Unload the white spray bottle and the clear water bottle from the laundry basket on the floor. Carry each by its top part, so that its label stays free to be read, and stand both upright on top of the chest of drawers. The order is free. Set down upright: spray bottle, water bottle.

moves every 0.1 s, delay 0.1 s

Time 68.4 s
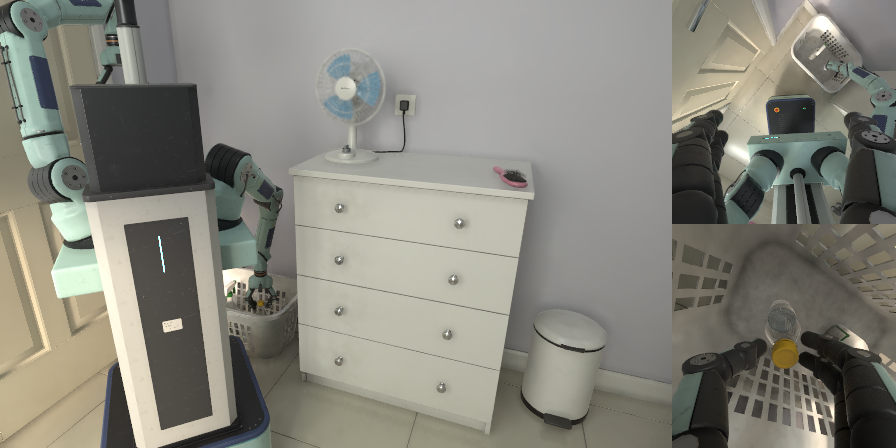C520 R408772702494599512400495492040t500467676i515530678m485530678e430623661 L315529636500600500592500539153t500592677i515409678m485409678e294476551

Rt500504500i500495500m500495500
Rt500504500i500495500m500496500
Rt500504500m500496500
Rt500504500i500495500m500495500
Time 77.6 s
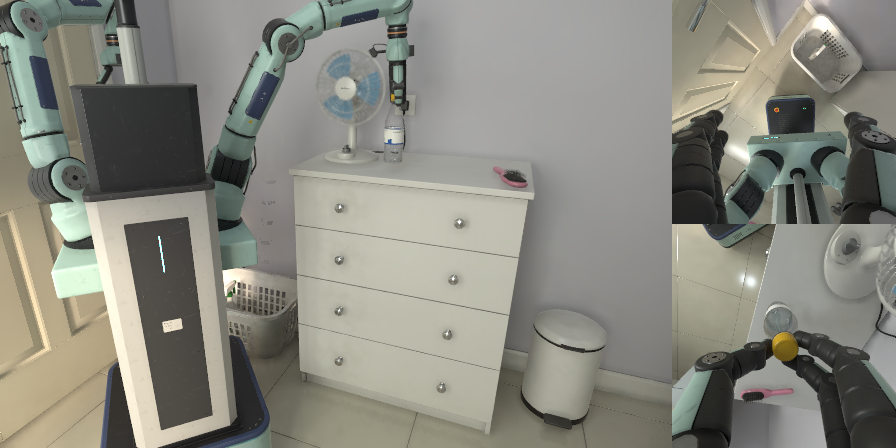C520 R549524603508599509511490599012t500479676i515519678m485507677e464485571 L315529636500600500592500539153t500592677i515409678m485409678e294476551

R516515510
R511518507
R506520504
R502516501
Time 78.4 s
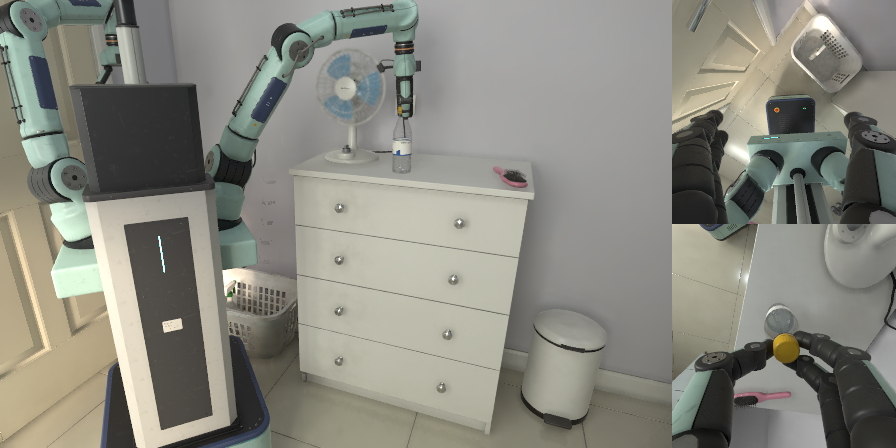C520 R554535607509599509511490599011t500480675i515520677m485506677e468487569 L314529636500600500592500539153t500592677i515409678m485409678e294476551

hold
R500502500
R500503500t500503499i500494498m500499500
Rt500501500i500499500m500501501
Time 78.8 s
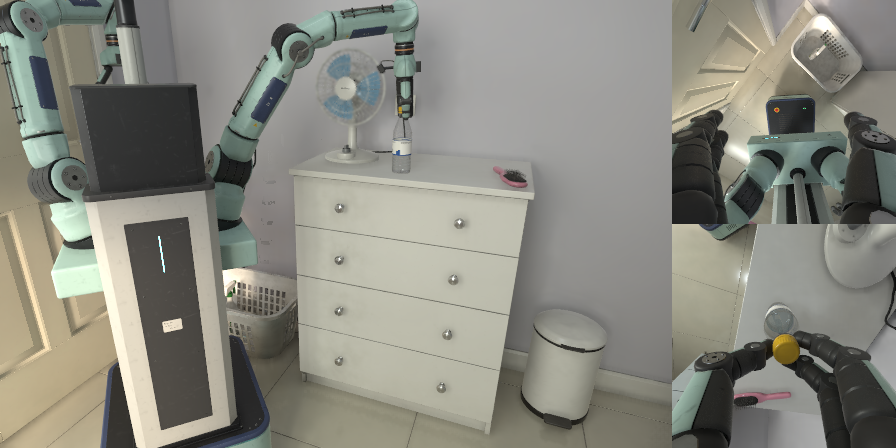C520 R554535607509599509511490599010t500479676i515520677m485505676e468487569 L314529636500600500592500539153t500592677i515409678m485409678e294476551

Rt500500499i500501500
Rt500499500m500502500
Rm500502500
Rt500499500i500500499m500502500
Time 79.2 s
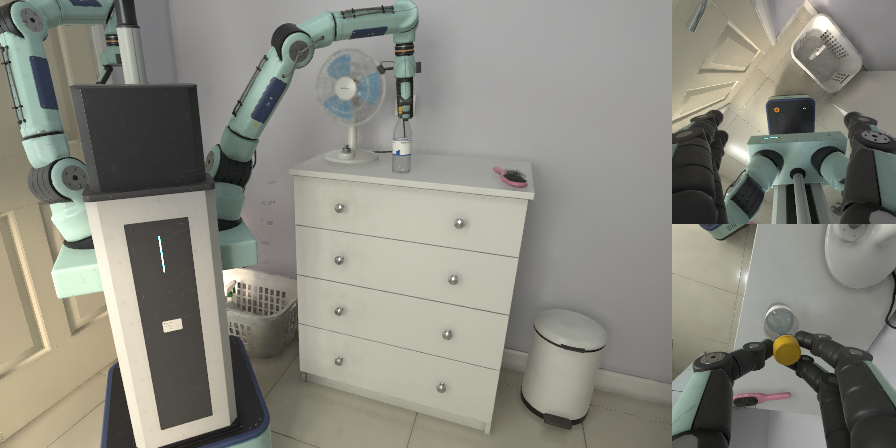C520 R554536607509599509511490599014t500478675i515522678m485506676e468487569 L315529636500600500592500539153t500592677i515409678m485409678e294476551

Rt500495500i500504499m500506500
Rt500489501i500509500m500514501
Rt500487501i500512501m500520502
Rt500488501i500512501m500521502
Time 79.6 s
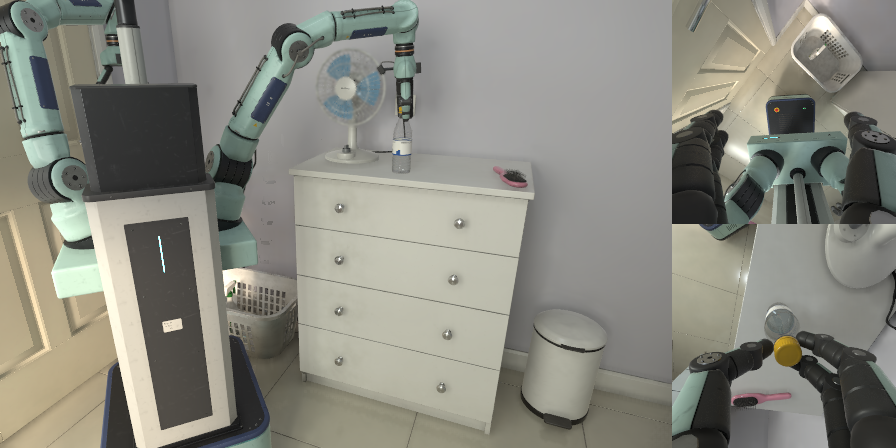C520 R554536607509599509511490599029t500470676i515528677m485516677e467487569 L315529636500600500592500539153t500592677i515409678m485409678e294476551

Rt500494500i500506500
Rt500499500i500502500m500508500
Ri500499500
hold
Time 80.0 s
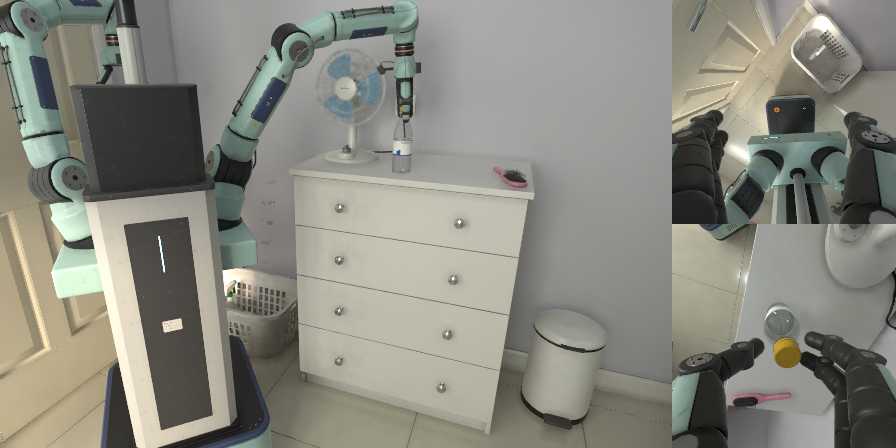C520 R554536607509599509511490599049t500463676i515536678m485534678e467487569 L315529636500600500592500539153t500592677i515409678m485409678e294476551

R500495500t500501500
R500487500i500499500
R499479499
R496472497
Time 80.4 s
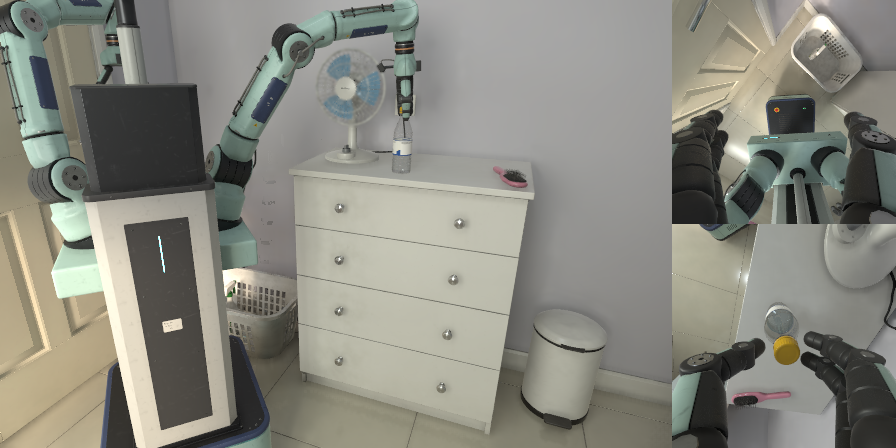C520 R554532607509599509511490599048t500464676i515535678m485534678e468487570 L315529636500600500592500539153t500592677i515409678m485409678e294476551

R493474495
R490483493500499500500e489493508
R488490492
R487493491500499500500
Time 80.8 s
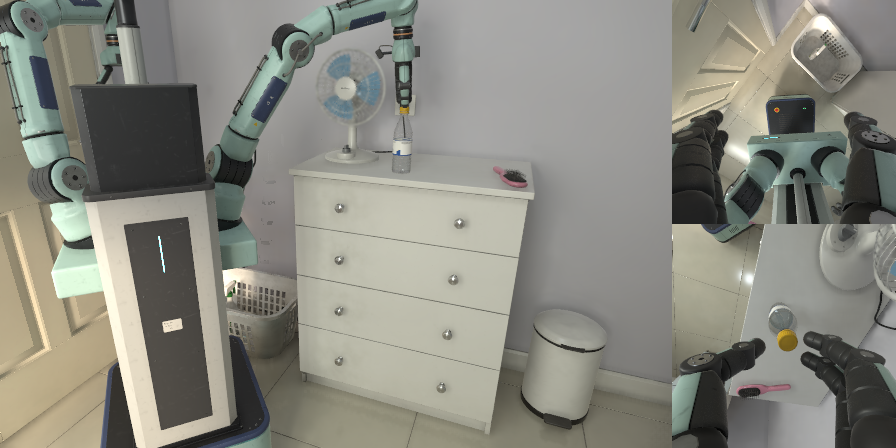C520 R551523605509599509510490599048t500464676i515535678m485534678e465485573 L315529636500600500592500539153t500592677i515409678m485409678e294476551

R487494492500499500500e486493497
R487494491e488494491
R485496491500499501500e488495486
R484497491499498501500e487495484
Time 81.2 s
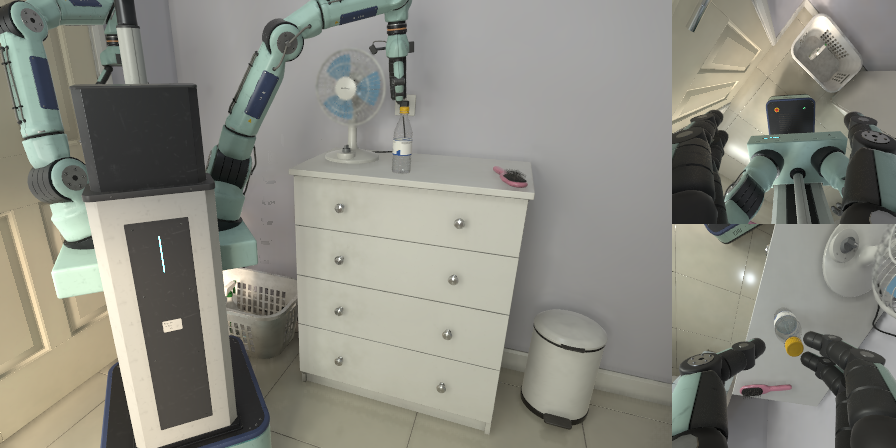C520 R546521601510599510509489599048t500464676i515535678m485534678e459482570 L315529636500600500592500539153t500592677i515409678m485409678e294476551

R483498492499498500500e487495483
R483498492500498500500e486496483
R483498491e487497483
R481499492500498501500e486497480
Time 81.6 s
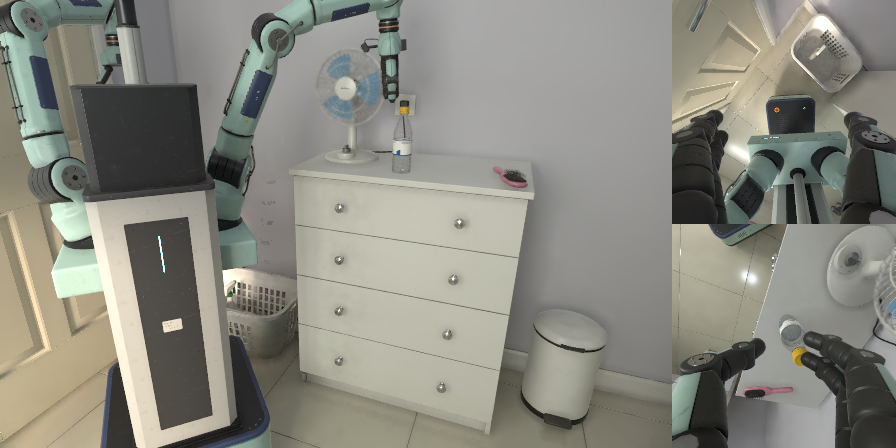C520 R539520598510599509506490599048t500464676i515535678m485534678e453480562 L315529636500600500592500539153t500592677i515409678m485409678e294476551

R473503496500497501500
R467506499500497500500
R462507500500497500500
R454511505499496500500
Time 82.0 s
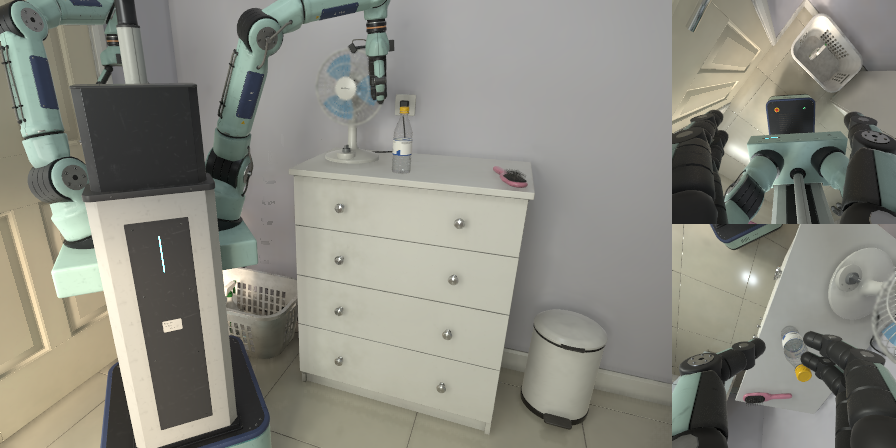C520 R528521596510599510503490599048t500464676i515535678m485534678e444479549 L315529636500600500592500539153t500592677i515409678m485409678e294476551

R446517511499494500500
R441521516500493500500
R441523519500493500500
R443524523500493501500
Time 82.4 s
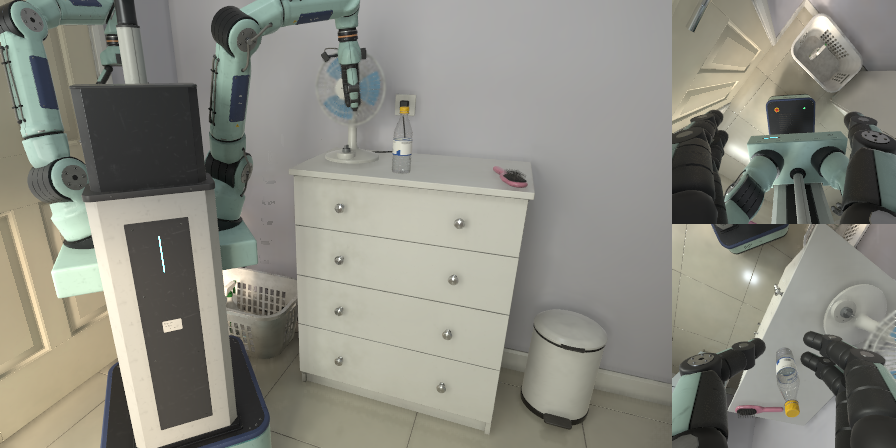C520 R505529600511599510494491599048t500464676i515535678m485534678e432482535 L314529636500600500592500540153t500592677i515409678m485409678e294476551

R445526526500492501500
R447527528500492500500
R449528530501492500500
R451529534501491501500
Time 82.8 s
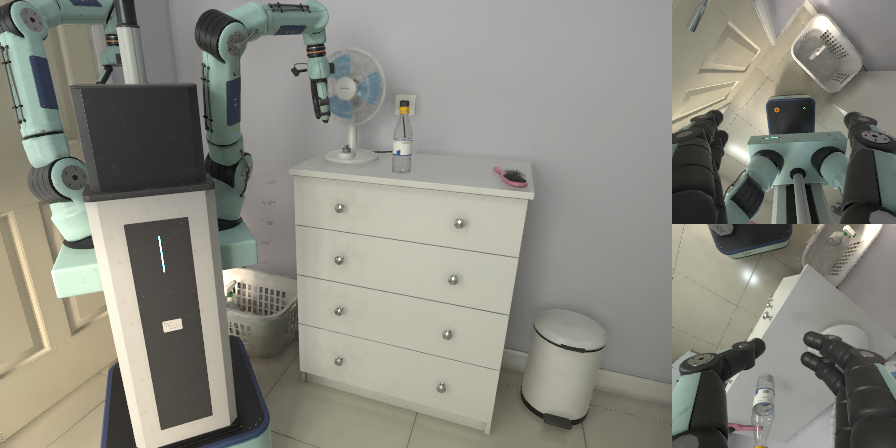C520 R482540611511599510484492598048t500464676i515535678m485534678e428484529 L315529636500600500592500539153t500592677i515409678m485409678e294476551

R454529538501491501500 L500500500
R457530541501491500500
R460531542501491500500
R463532544501491500500
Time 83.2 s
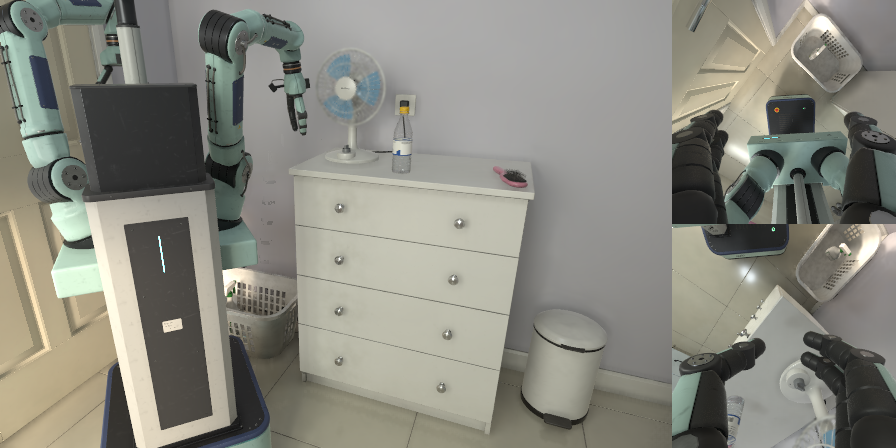C520 R463552626511599511471493595048t500464676i515535678m485534678e432482534 L314529636500600500592500539153t500592677i515409678m485409678e294476551

R465533547501491500500
R468533549501491500500
R470533550501491500500
R472535549502491500500
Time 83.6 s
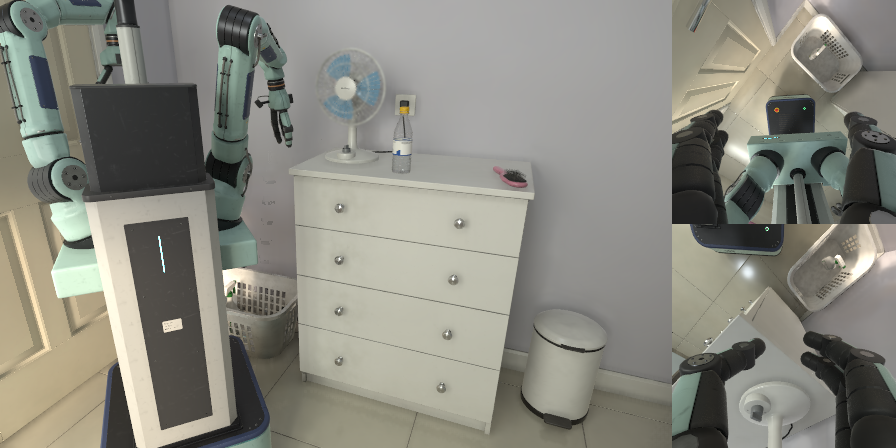C520 R449566645511599512460494591048t500464676i515535678m485534678e439477553 L314529636500600500592500539153t500592677i515409678m485409678e294476551

R472538548502490500500
R471541545502490500500
R471543542502490500500
R470545539502491500500
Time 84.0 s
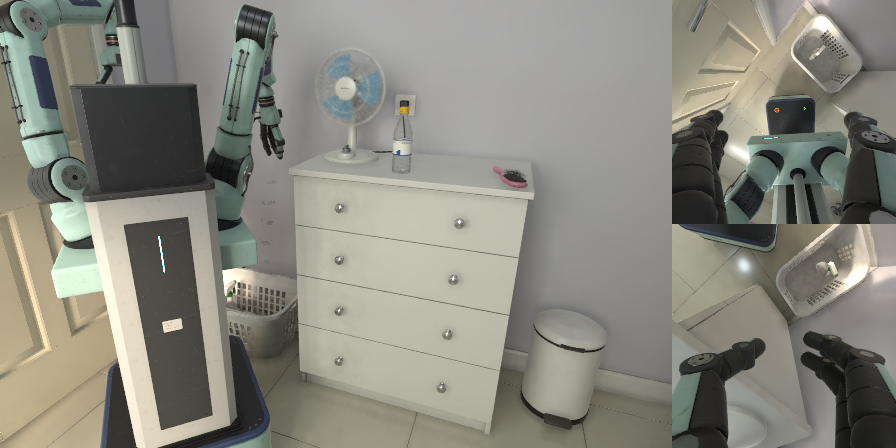C520 R437582664511598514448494585048t500464676i515535678m485534678e444476578 L314529636500600500592500539153t500592677i515409678m485409678e294476551

R470547537502491500500
R470549535501490500500
R471550533501490500500
R471552530502491499500
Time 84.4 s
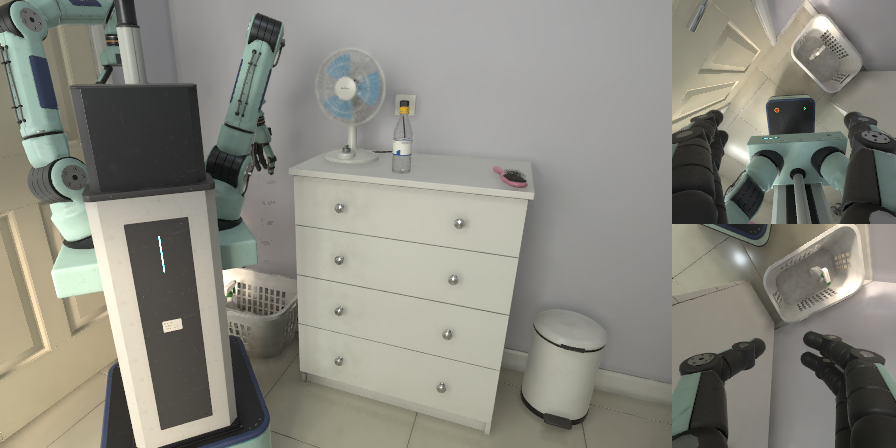C520 R424602678510598515436494577048t500464676i515535678m485534678e445482605 L314529636500600500592500539153t500592677i515409678m485409678e294476551

R470553528502491499500
R470554527502491500500
R470555526502491500500
R470555524502491499500
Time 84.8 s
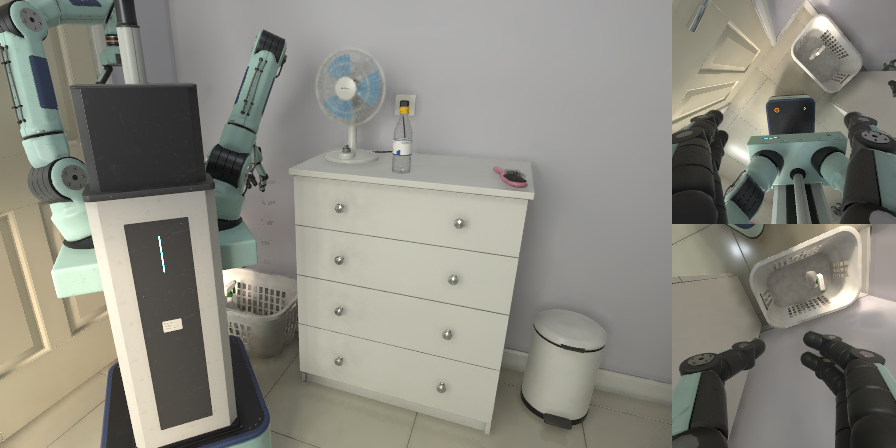C520 R411624689509598518427494568048t500464676i515535678m485534678e441493630 L314529636500600500592500539153t500592677i515409678m485409678e294476551

R471556523502492499500e480538553
R471557521502492499500e478541550
R472557520501492499500
R472557520501492499500
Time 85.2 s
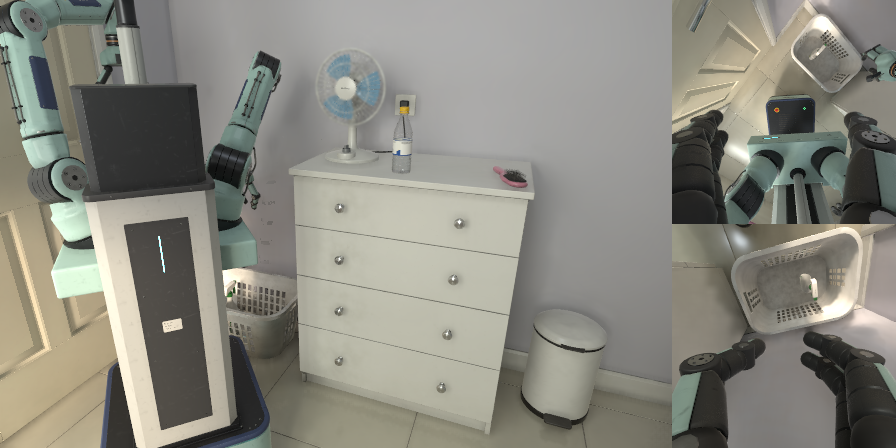C520 R399647697508598520420494559048t500464676i515535678m485534678e432510651 L315529636500600500592500539153t500592677i515409678m485409678e294476551

R472558520502492499500
R473559518502492499500
R473559518502492500500
R474559518502493500500
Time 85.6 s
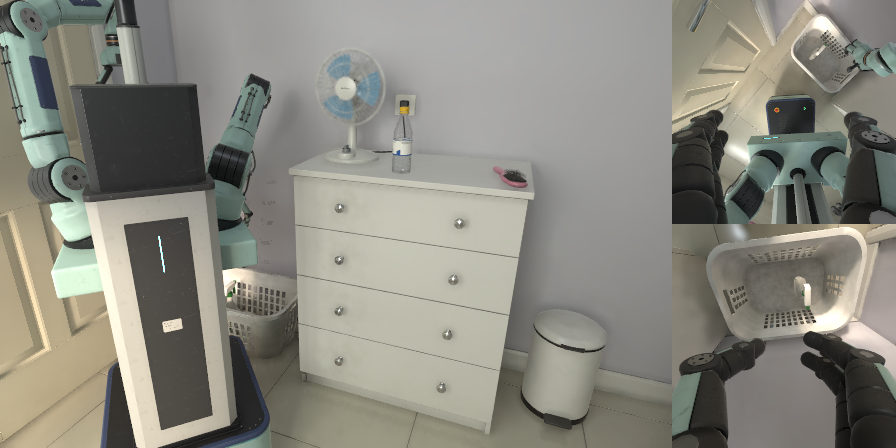C520 R387671704506598521413495550048t500464676i515535678m485534678e419530666 L314529636500600500592500539153t500592677i515409678m485409678e294476551

R475560518502493499500e474556522
R477561517502493499500
R478561516502494499500
R480562515502494499500
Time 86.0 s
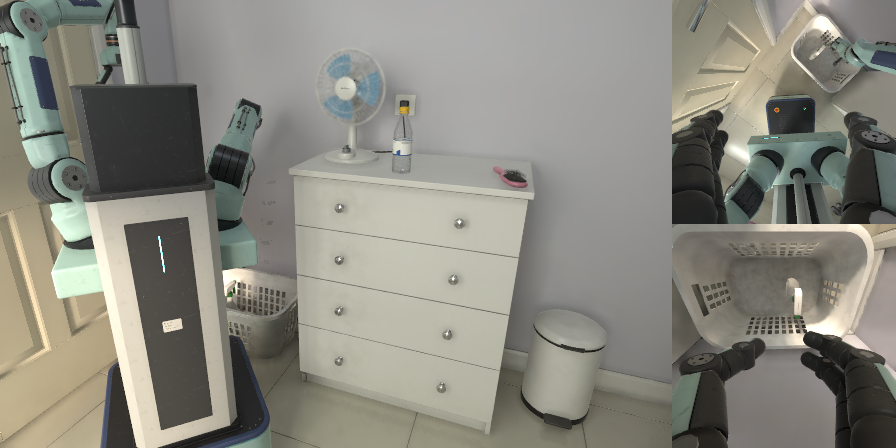C520 R376696711505597522409495541048t500464676i515535678m485534678e409553673 L314529636500600500592500539153t500592677i515409678m485409678e294476551

R481562515502494499500
R484560513
R487555511502497500500
R491549508
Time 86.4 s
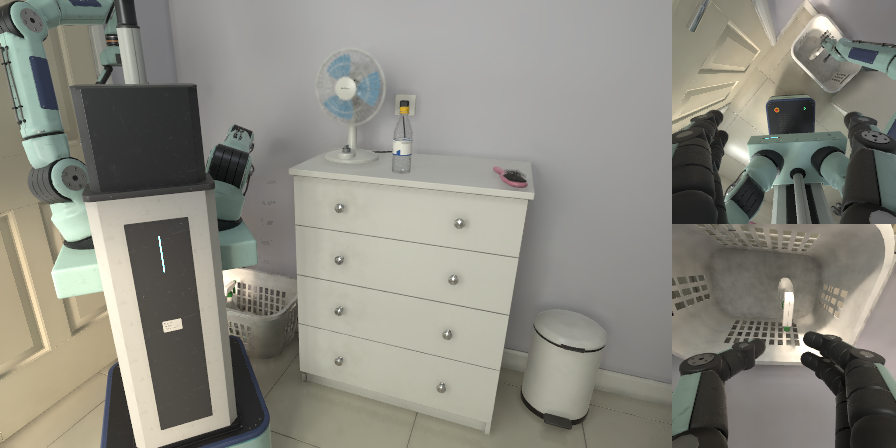C520 R368720715504597523407495536048t500464676i515535678m485534678e400578674 L314529636500600500592500539153t500592677i515409678m485409678e294476551

R495542506
R498534504
R500527503
R501516502
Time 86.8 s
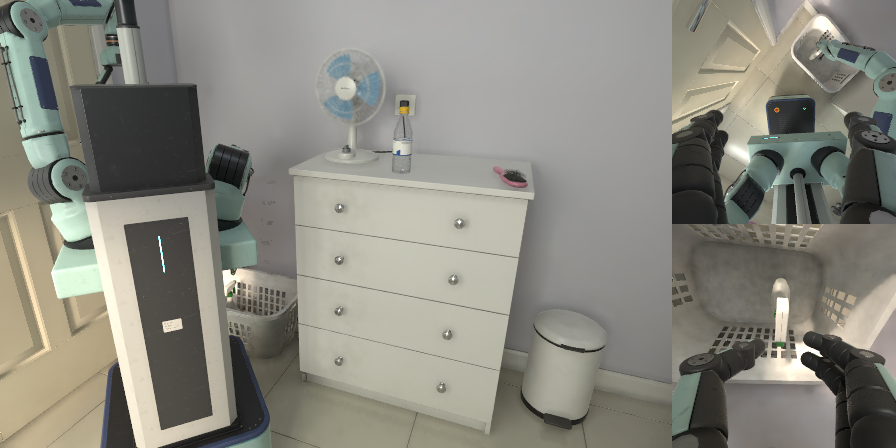C520 R365736717503597524406495535048t500464676i515535678m485534678e397593672 L314529636500600500592500539153t500592677i515409678m485409678e294476551

hold
R500500502
R500500501
hold
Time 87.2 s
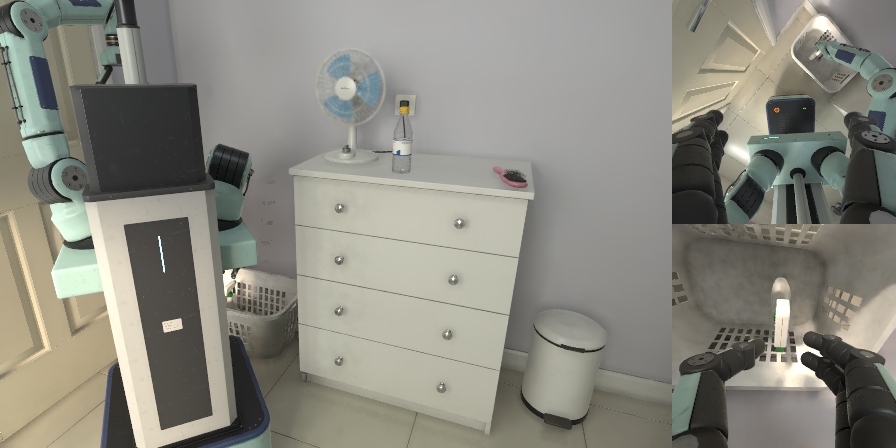C520 R365739718503597524406495534048t500464676i515535678m485534678e397595671 L314529636500600500592500539153t500592677i515409678m485409678e294476551

R500506500
R500518499e501521495
R501529498500501500500e501533491
R502534499
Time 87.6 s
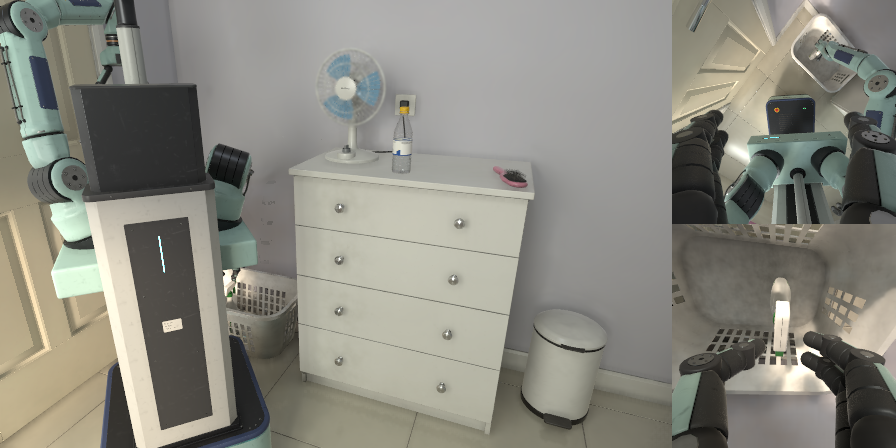C520 R365746717504597524406495535048t500464676i515535678m485534678e397602669 L314529636500600500592500539153t500592677i515409678m485409678e294476551

R501530500t500503500i500497500m500497500
R500524500t500504499i500498500m500497499
R500515500t500501500i500500501m500499500
R500507500t500501500i500499500m500498500
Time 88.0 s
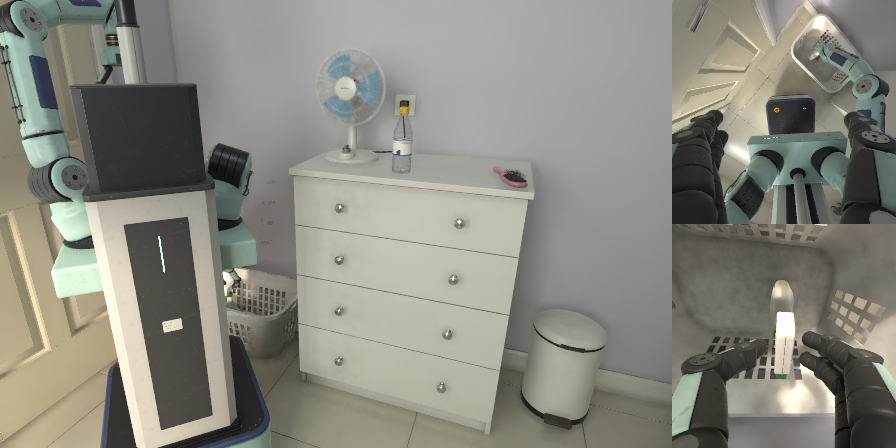C520 R366756717504597524407495535043t500467676i515533678m485532678e396614665 L314529636500600500592500539153t500592677i515409678m485409678e294476551

Rt500506499i500495499m500495499
Rt500501500i500498500m500499500
Rt500506499i500494499m500495499
Rt500500501i500499501m500499501
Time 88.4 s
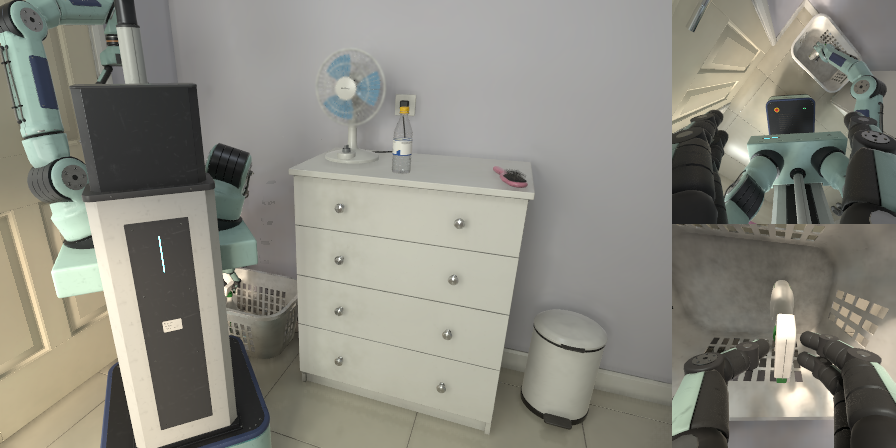C520 R366756717504597524407495535037t500470676i515530678m485529678e396614664 L314529636500600500592500539153t500592677i515409678m485409678e294476551

Rt500503501i500496501m500496501
Rt500503501i500496501m500496501
Rt500504500i500494500m500495500
Rt500505500i500494500m500494500
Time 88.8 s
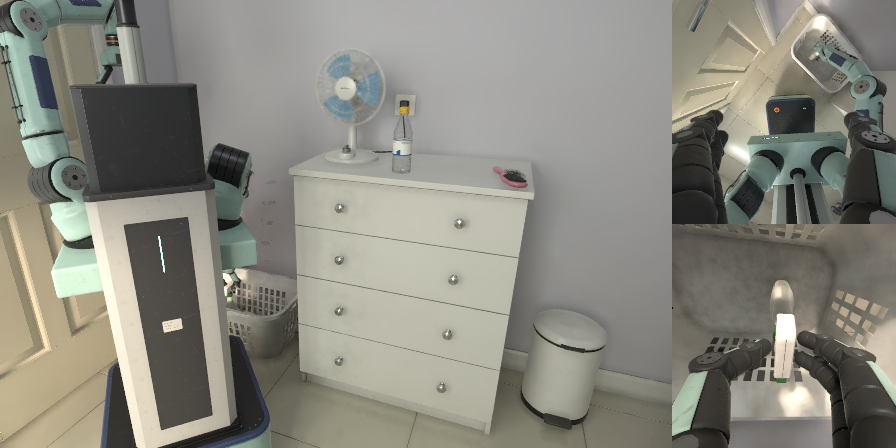C520 R366756717504597525407495535028t500474677i515525679m485524678e396614664 L314529636500600500592500539153t500592677i515409678m485409678e294476551

Rt500505500i500494500m500494500
Rt500505500i500494500m500494500
Rt500502499i500497499m500497499
Rt500511495i500491496m500491496
Rt500521491i500484493m500484493
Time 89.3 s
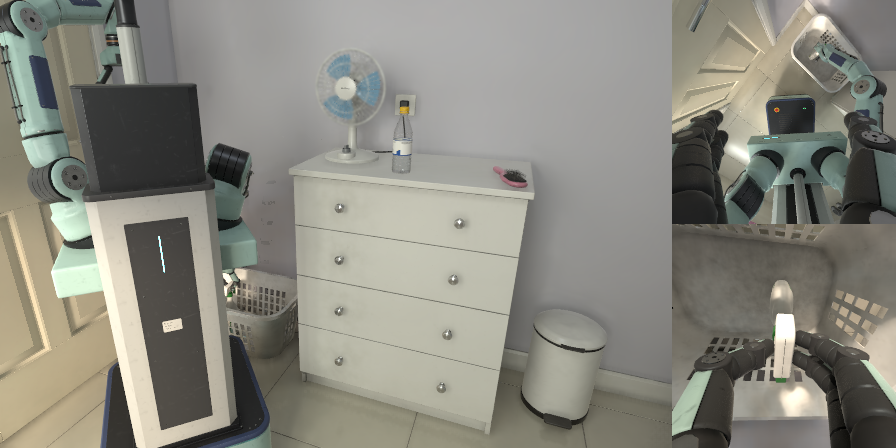C520 R366756717504597525407495535021t500477677i515520679m485520679e396614664 L314529636500600500592500539153t500592677i515409678m485409678e294476551

R500500500t500526489i500480492m500480492
Rt500525489
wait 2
R500498500 L500499500
R500494500e500495500 L500495500e500496500
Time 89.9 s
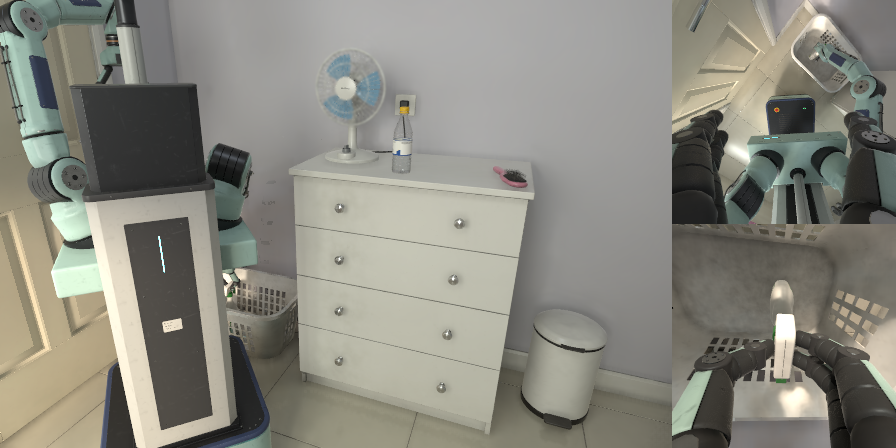C520 R366756717504597524407495535018t500479676i515519678m485519678e396615664 L314529636500600500592500539153t500592677i515409678m485409678e294476551

R500487500e500488500 L500488500e500489500
R500479501e500480500 L500481499e500481500
R499473501e500474502 L500476499e500478500
R499466501e500465506 L500472499e501478501
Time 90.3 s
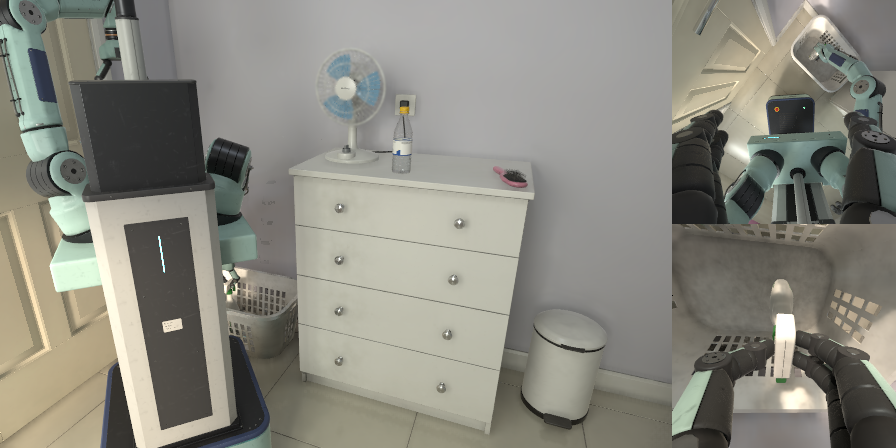C520 R366750717504597524407495535018t500479676i515519678m485519678e396608664 L314522636500600500592500539153t500592677i515409678m485409678e294469551

R500469500e500467505 L500474499e501479501
R500473500e500473502 L500477499e500479500
R500478499e500478500 L500479500e500478500
R500476501e500477500 L500479500e500478500
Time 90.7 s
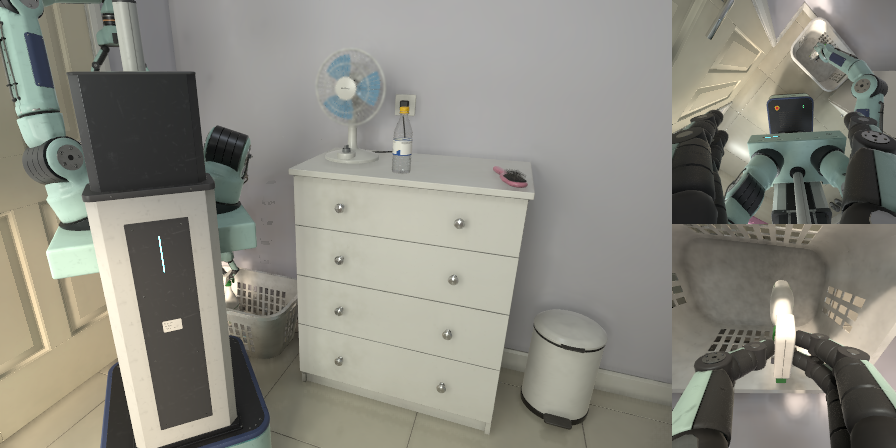C520 R365739717504597524407495535018t500479676i515519678m485519678e396596666 L314512636500600500592500540153t500592677i515409678m485409678e294460551

R500476500e500477501 L500479499e500478500
R500476500e500477501 L500479499e500478500
R500476500e500476501 L500478499e500478500
R500475500e500476501 L500477499e500478500
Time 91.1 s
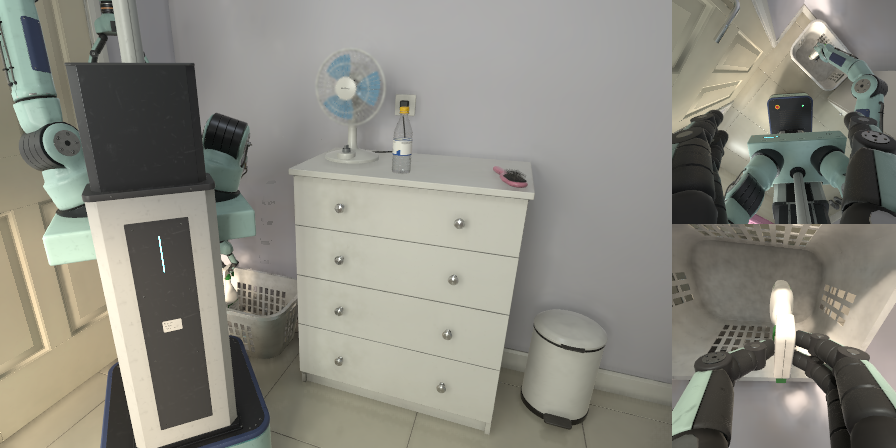C520 R366730717504597524407495535018t500479676i515519678m485519678e396587665 L315503636500600500592500539153t500592677i515409678m485409678e294451551

R500476500e500476501 L500478499e500478500
R500476500e500477501 L500479500e500478500
R500477500e500478500 L500479500e500478500
R500480500e500482498 L500482499e499478499
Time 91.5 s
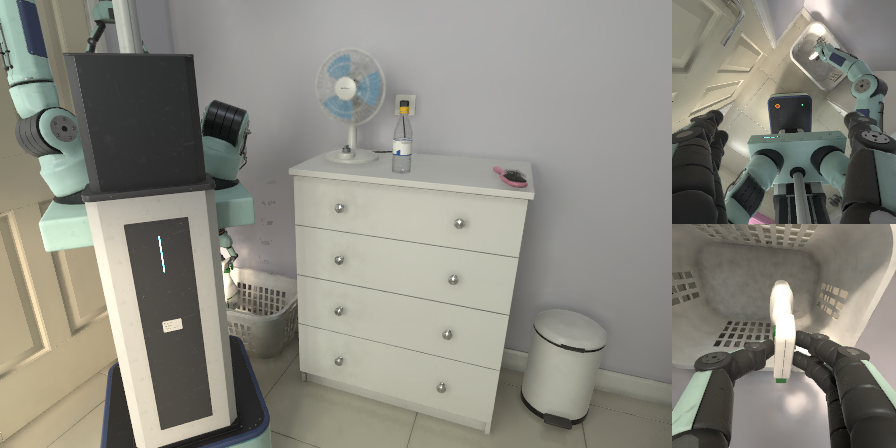C520 R366721717504597524407495535018t500479676i515519678m485519678e396578665 L315494636500600500592500539153t500592677i515409678m485409678e294442551

R500486500e500488498 L500489499e499483499
hold
L500499500
hold
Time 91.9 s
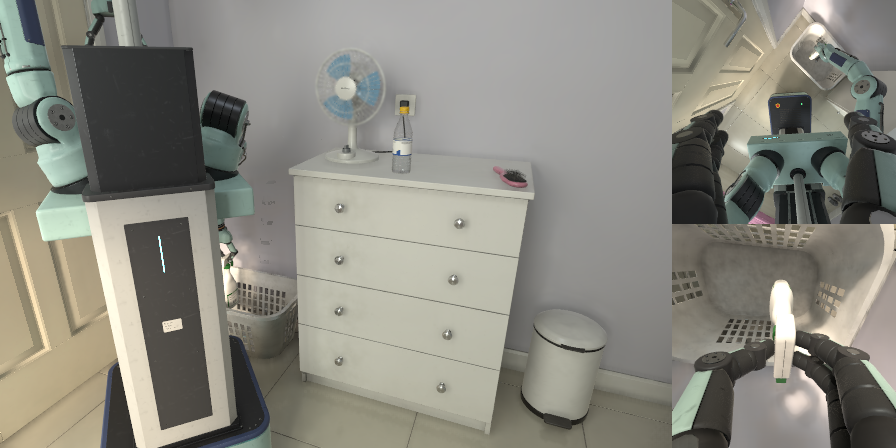C520 R366718717504597524407495535018t500479676i515519678m485519678e396576664 L314491636500600500592500539153t500592677i515409678m485409678e294437551

hold
hold
R500495500
R502484498
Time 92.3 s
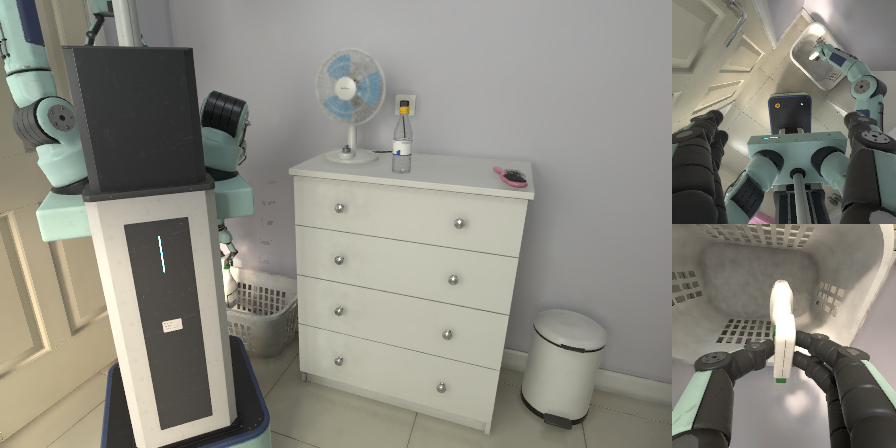C520 R366718717504597524407495535018t500479676i515519678m485519678e396576665 L315491636500600500592500539153t500592677i515409678m485409678e294438551

R504471497
R507458496500501500500
R510452492
R513445490499503499500e511437515
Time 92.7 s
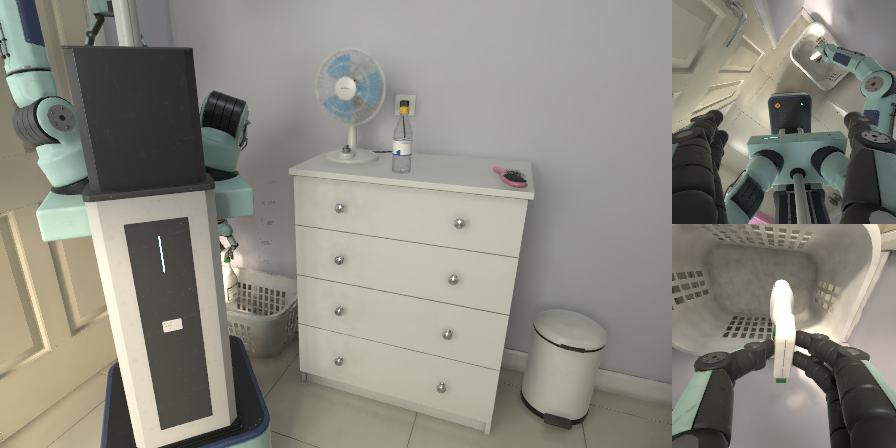C520 R368703715503597525407494536018t500479676i515519678m485519678e398557671 L315491636500600500592500539153t500592677i515409678m485409678e294438551

R516439488499504499500e515435512
R517435488499505500500 L500499499
R519432487499506500500
R520431485499506499500
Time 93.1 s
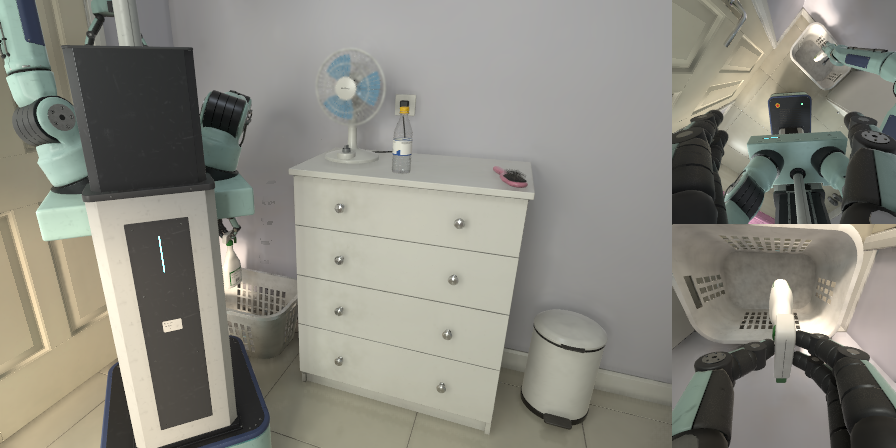C520 R375678711505597525409494542018t500479676i515519678m485519678e405530675 L315491636500600500592500539153t500592677i515409678m485409678e294437551

R521429484499507499500
R521428484499507499500
R521427485499507499500
R521427484499508499500
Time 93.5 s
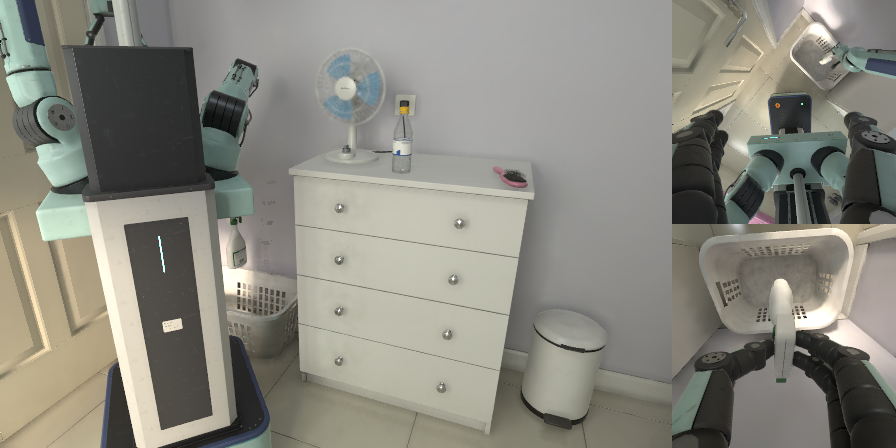C520 R384649705507597524414494550018t500479676i515519678m485519678e413502670 L315491636500600500592500539153t500592677i515409678m485409678e294437551

R521429484499508500500
R521431484499508500500
R521432484499508499500e526447464
R521431483499508499500
